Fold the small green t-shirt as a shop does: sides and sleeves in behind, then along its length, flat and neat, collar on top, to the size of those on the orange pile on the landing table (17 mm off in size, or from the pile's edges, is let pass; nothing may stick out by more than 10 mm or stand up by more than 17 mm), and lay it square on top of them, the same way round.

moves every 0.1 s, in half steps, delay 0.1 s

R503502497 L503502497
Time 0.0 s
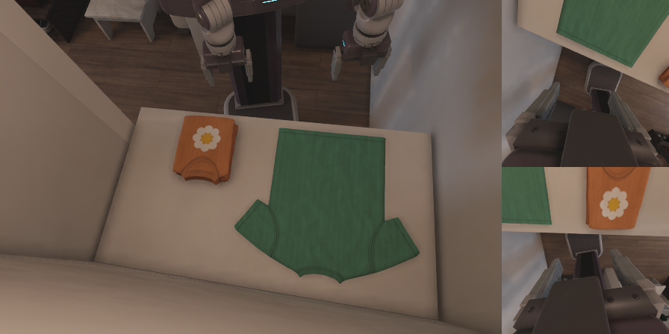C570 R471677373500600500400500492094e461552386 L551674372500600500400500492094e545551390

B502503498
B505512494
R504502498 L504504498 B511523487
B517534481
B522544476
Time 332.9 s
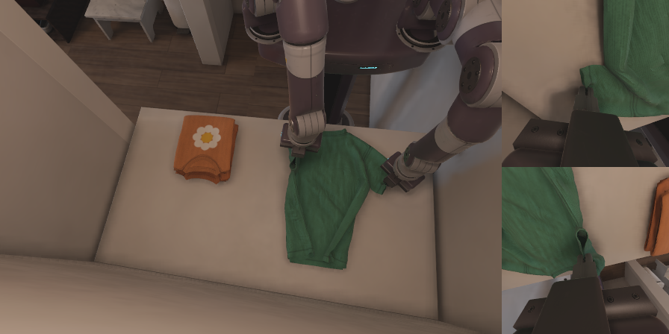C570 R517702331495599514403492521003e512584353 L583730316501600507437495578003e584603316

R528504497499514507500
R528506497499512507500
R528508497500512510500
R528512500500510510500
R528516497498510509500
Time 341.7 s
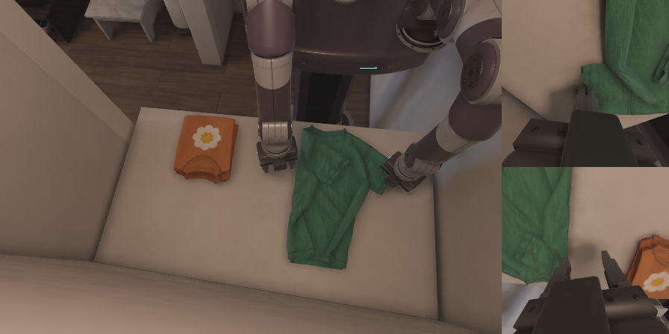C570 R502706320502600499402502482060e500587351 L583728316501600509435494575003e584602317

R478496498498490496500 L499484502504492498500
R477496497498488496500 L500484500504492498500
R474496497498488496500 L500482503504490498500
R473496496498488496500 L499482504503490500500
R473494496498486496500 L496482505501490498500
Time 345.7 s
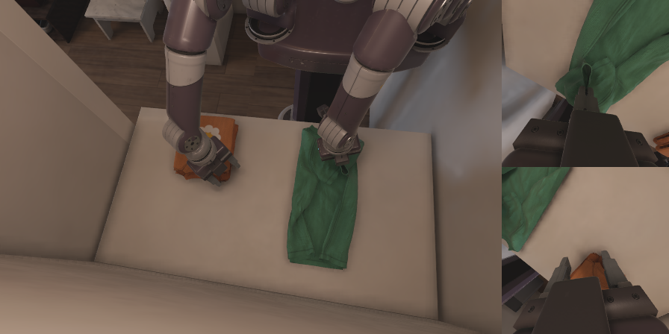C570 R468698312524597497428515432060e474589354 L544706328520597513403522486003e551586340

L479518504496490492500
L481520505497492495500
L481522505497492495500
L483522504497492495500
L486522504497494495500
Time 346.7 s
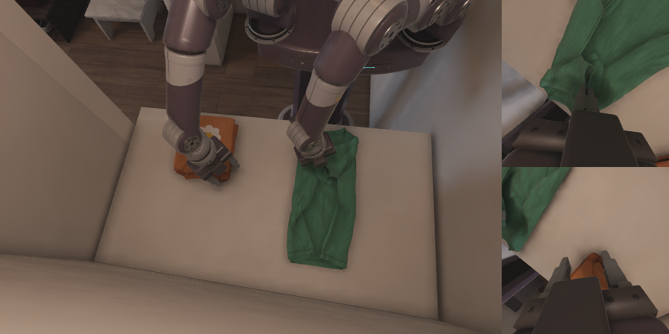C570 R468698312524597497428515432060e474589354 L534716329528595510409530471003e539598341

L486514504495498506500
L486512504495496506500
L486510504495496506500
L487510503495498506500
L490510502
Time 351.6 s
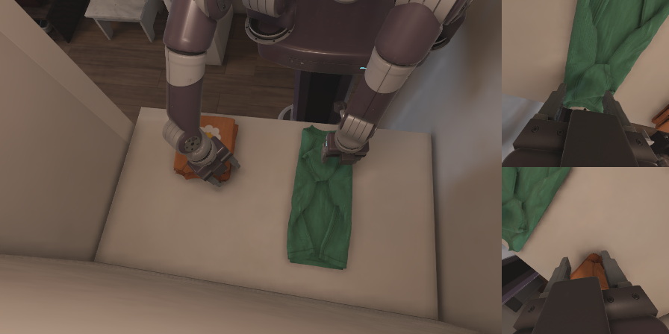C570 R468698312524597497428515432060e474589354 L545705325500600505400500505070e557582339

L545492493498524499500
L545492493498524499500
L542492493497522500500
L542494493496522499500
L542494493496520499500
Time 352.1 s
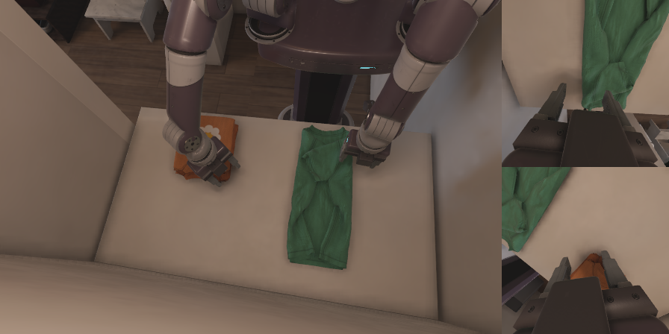C570 R468698312524597497428515432060e474589354 L556702323500600503404499527070e566578338

L541496495498520499500
L538498495498518499500
L535498495498518499500
L532498495497516500500
L531500497497514500500
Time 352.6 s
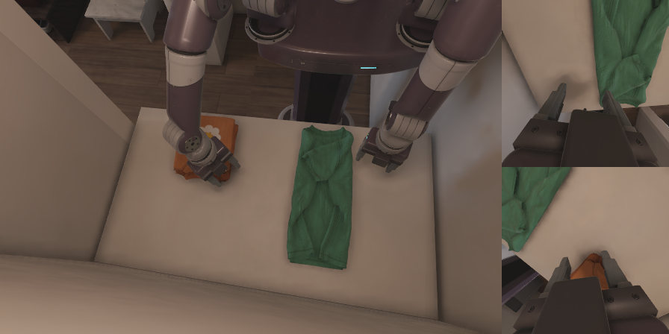C570 R468698312524597497428515432060e474589354 L566701321500600501410500544070e573576337

L527500496498512499500
L523500498500510500500
L514500499500506500500
hold
hold
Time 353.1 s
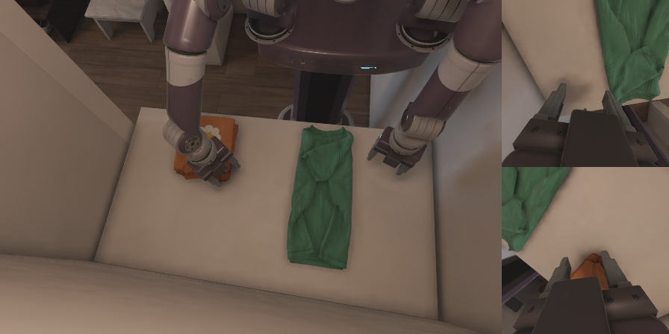C570 R468698312524597497428515432060e474589354 L573700320500600500415500553070e578576336

hold
R508502494500504500500 L494504501497498500500
R514504486500508500497 L489506501497496500496
R518504481502510501500 L486508501499496502500
R521504478502510501500 L484508500497494503497
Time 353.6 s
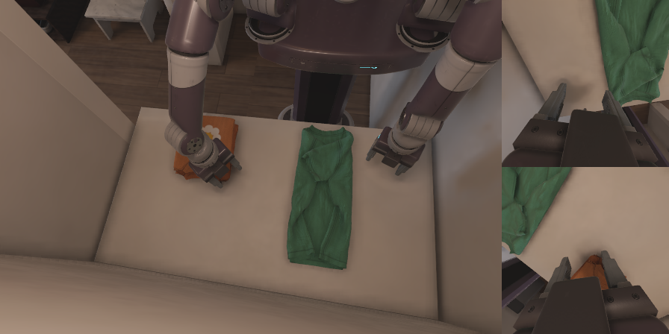C570 R470698310523597496426515435057e476590352 L571701320500600499414501552066e576577336

R523504475499512502500 L483508502496494502500
R524504473499514502496 L482510503496494502497
R527506473500516500500 L480510502496492502500
R531508471502518501500 L479510501496492502497
R531508468500518503500 L477510499496492502500
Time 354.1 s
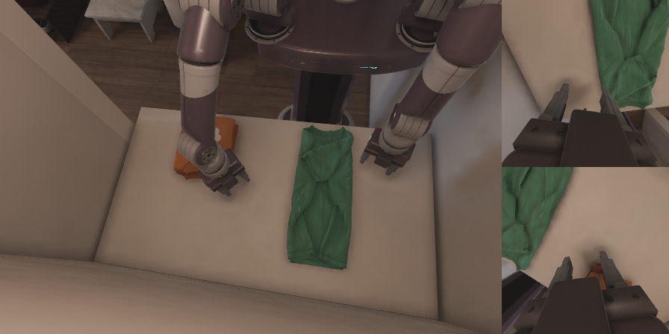C570 R476699304522597494419515444053e479591349 L567703320499600496412501547061e573578335

R531508468499518502496 L476510501496492502497
R534508468500518500500 L475512503496492502500
R537510468502520501497 L473512501494490501496
R538510466500520503500 L473514501494490501500
R539512468499520502500 L473512501494490501496
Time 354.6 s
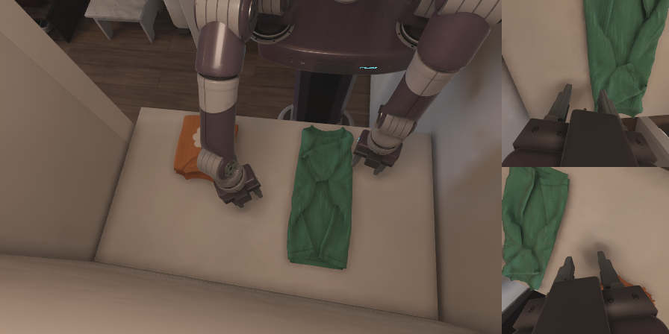C570 R484702295518598492410514459046e484594344 L560706320497600493408500539051e568580335

R541512469499520502500 L472512500493490502500
R541512469499520504500 L472512500493490502500
R543512470499518504500 L472512500495490503500
R545512467499518504497 L472514500495490503496
R545516467499518504500 L470514499496492502500
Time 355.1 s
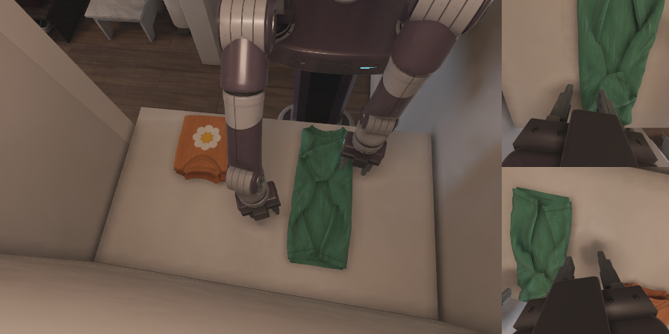C570 R496705285513599489403510478046e494599338 L552709319497599486404501530043e559585336

R545518467499518504497 L469512500496492502500
R544518471499518504500 L466512501494492501500
R544518471498518506500 L466514501493492502497
R544518474498518506500 L469514500495492503500
R544520474499518504500 L472512500496492502500
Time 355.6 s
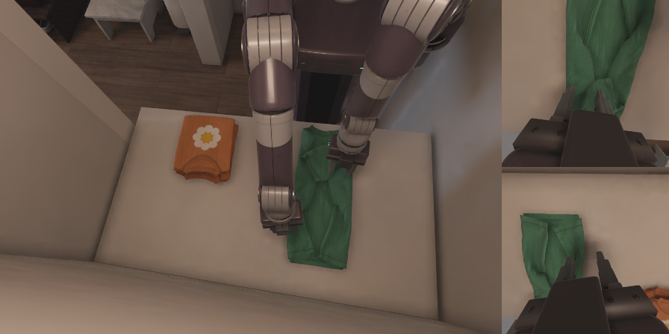C570 R507709277506599488400505493042e501604334 L544713319497598482403501523040e552588337

R543520476499518504500 L473514501494492501500
R541520479499516504500 L476514501494492501497e504524537
R538520482497514503500 L480514499496492502500e503520528
R537520486497514503500 L485514506497494503500e491514511
R538520485 L487516503496496502500e481512495
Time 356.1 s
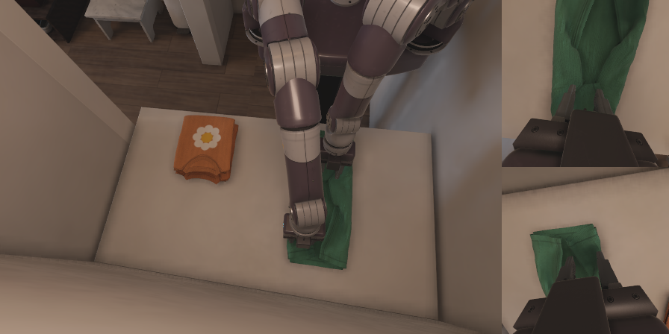C570 R518715271500599487400501509042e510613331 L538716319498597477401501515037e549593342

R537528486 L492522501e485518493
R533526488 L493520502500498500500e488518495
R528524494 L495520503e491516495
R517526498 L496520502e492518494
R508526499 L497518500e494516495
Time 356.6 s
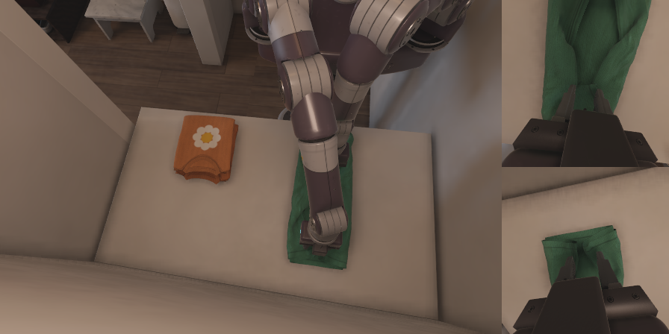C570 R527721267498599487401500512042e516622329 L535721319498597476401501512037e545597341

R503526500 L499518502
R502524501 L499516502e526522529
R500516503 Le519514521
hold
R500498500500500500497
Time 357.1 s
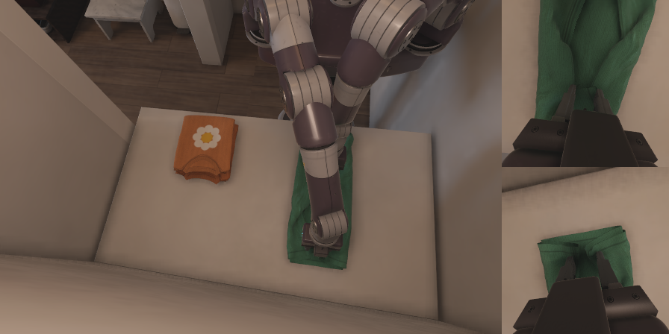C570 R529726267498599486401500512042e516627328 L535724318497597475401501513037e546601342

hold
hold
hold
hold
hold
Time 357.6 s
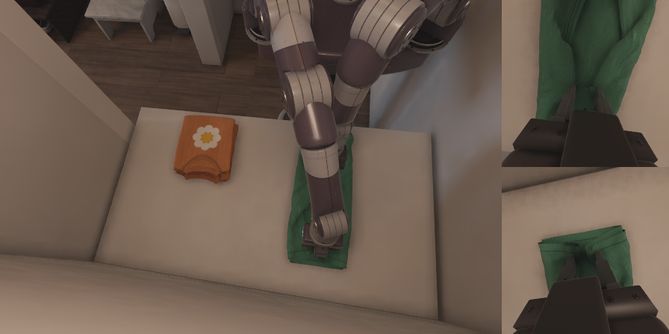C570 R528727267498599487401500512039e516628328 L535725319498597476401501513037e546602342

hold
hold
L500502503
L497504503
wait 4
L500504503
hold
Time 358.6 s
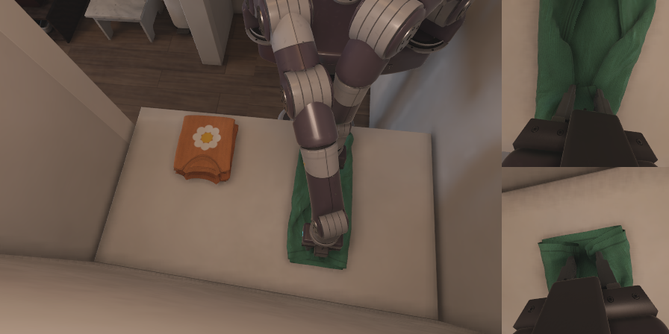C570 R528727267498599487401500512039e516628328 L534725319498597476401501513037e546602342

L500504503
L502506501
hold
L500504500500500500497
L499504502500500500496
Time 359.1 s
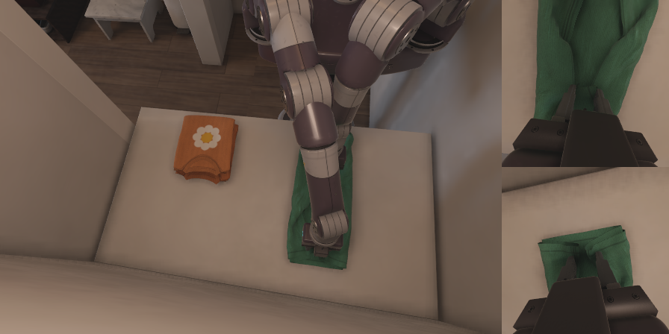C570 R528727267498599487401500512039e516628328 L535726319498597476401501513035e546603342

L500506503
L500506503500500500503
hold
L502504501
L502506501
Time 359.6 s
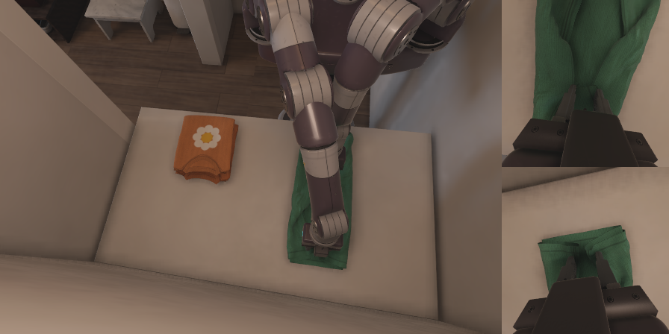C570 R528727267498599487401500512039e516628328 L535727319498597476401501513036e546604342

hold
L499504502
hold
hold
hold
hold
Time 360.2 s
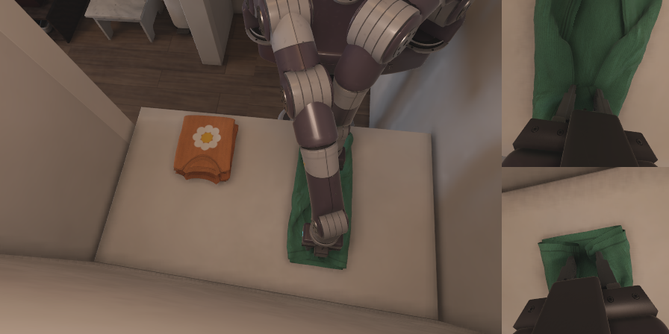C570 R528727267498599487401500512039e516628328 L534728319498597476401501512036e545604342

R500502500 L502504501
hold
R500504503
L500504503
R502504501
hold
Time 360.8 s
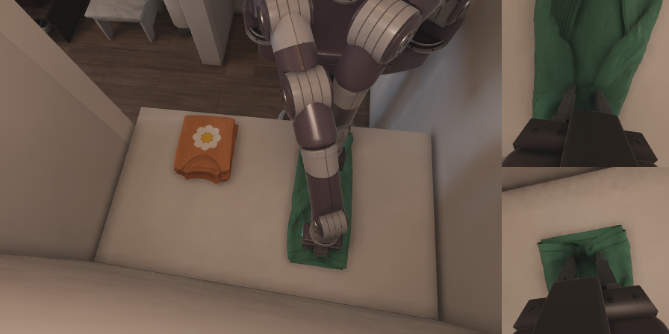C570 R528727267498599487401500512039e516628328 L534728319497597476401501512036e546605342

R500504500 L502506501
hold
R499504502 L500504503
hold
hold
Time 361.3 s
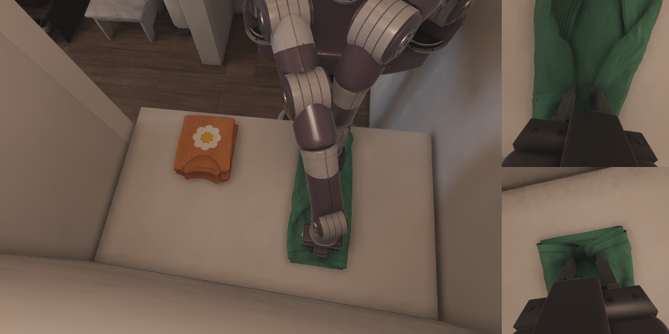C570 R528728267498599487401500512039e516629328 L534728319497597476401501512036e546605342

R502502501
R502504501
hold
R499504502
hold
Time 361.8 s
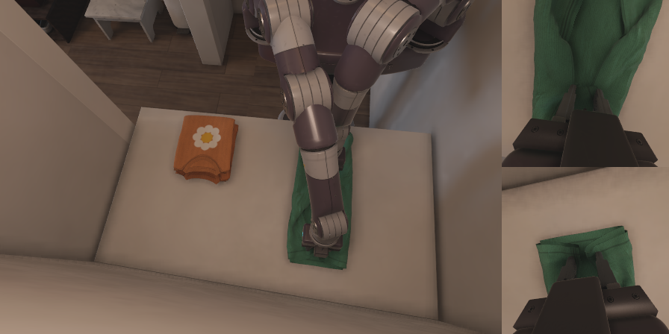C570 R528729267498599487401500512039e517629328 L534728319498597476401501513036e546605342

R500504503
R500504500 L502506501
R500504497
R499502494
R499502494
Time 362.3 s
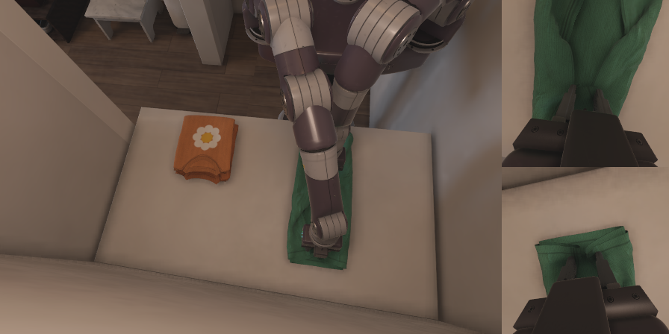C570 R528729266498599487401500512039e516630328 L534728319497597476401501513036e546605342

R499504494
R499504494
R498502493
R498502493
R498502493
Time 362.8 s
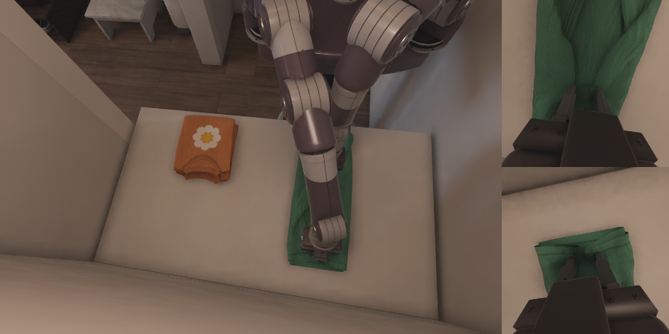C570 R528729264498599487401500512039e516632327 L534728319497597476401501513035e546605342

R499504494 L500504503
R499504494
R499502492
R499502492 L502506501
R499502494
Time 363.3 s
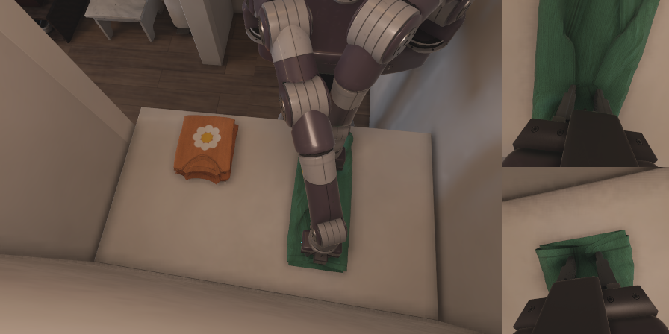C570 R528729263498599487401500512039e516634327 L534728319497597476401501513036e546605342

R499502492
R499504492
R499504494
R500502497
hold
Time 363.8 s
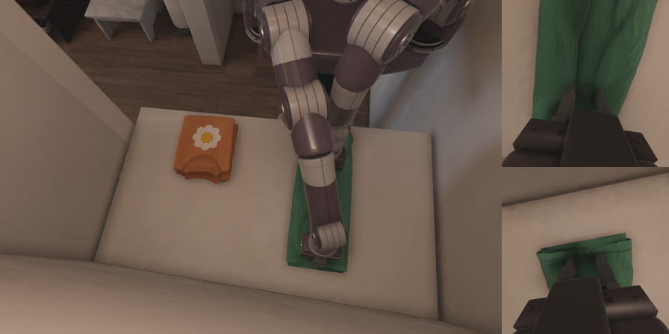C570 R528729261498599487401500512039e516636326 L534728319497597476401501513036e546605342

hold
hold
R500494500 L500500503
R500484500 L500496503
R502476501 L502492501
R500474503 L500488500
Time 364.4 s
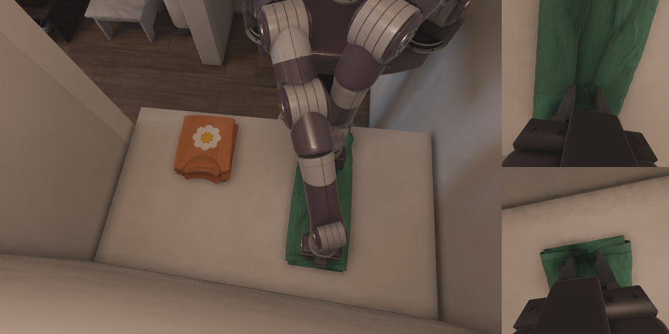C570 R528727261498599487401500512039e516635326 L535727319498597476401501513036e546604342

R500474503 L499484502
R499476504500498500504 L500484503
R497476503497492500500 L500484503
R494478508497486500503 L502484501499500502500
R489478514500484500500 L502482501499502504500
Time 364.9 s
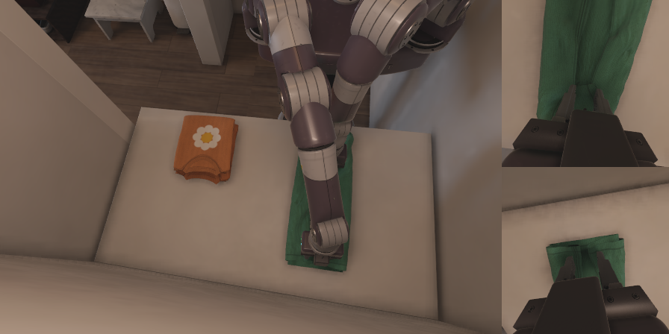C570 R527720261499599485400500508046e515627327 L534723319497597476401500513036e546600343

R483476517500484500504 L505482504501502508497
R478476521497482500500 L509482505501500511500
R473478527499482502503 L515480507501500511500
R469478532499480502500 L516480508500502510500
R468480533500480500504 L518482510500502510496
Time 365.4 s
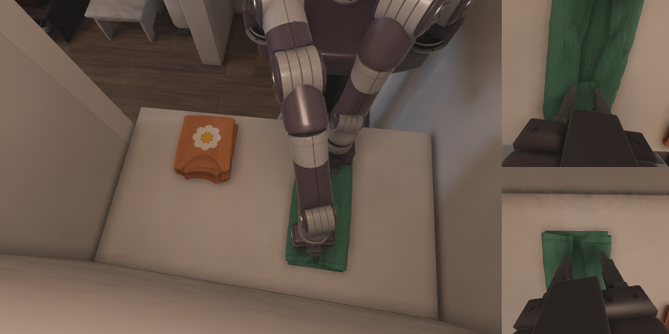C570 R521714267501599484400500492053e512616329 L537717320489596476401492513033e555596347

R467482535498480499500 L521484509502502507500
R465486536497480500503 L521488509505502504500
R467492535499480502500 L521490509507500498500
R471496533500480500503 L521490509508500494496
R473498530496480499500 L524492509509500492500
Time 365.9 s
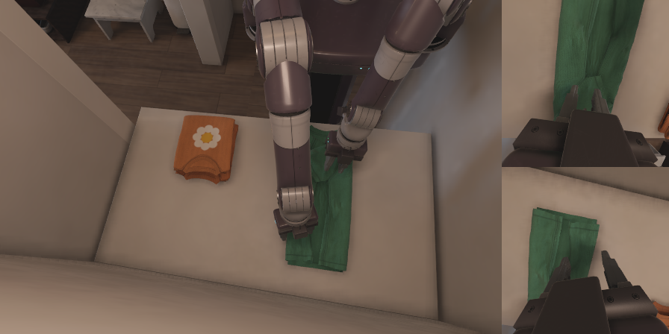C570 R512710276505598483404500471063e504604335 L542713322486597480402489514025e565593353

R477500531493480496503 L525492510509500492497
R479502532492480494500 L527492512509500492500
R479502532491480492503 L525492510509500492500
R477502531489480494500 L524494509509500492500
R479500532491480495504 L524496509509498492496
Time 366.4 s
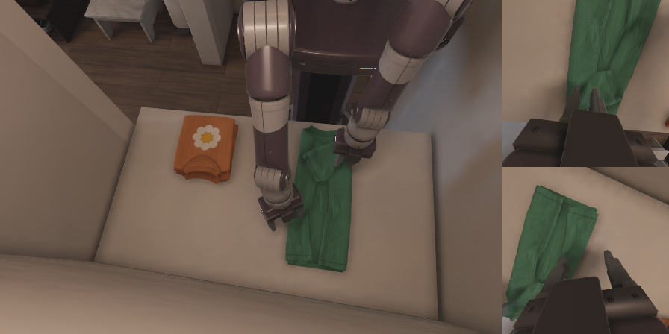C570 R506710283513596477410502455069e499600339 L548710324492599488401494514022e564587347

R481502533492480494500 L522496511511498493500
R482502532491480492503 L522496511511500493496
R482502532489478494500 L521496509509500495500
R483502533491478495503 L519496508509500495497
R485502534492480494500 L519496508509500495500
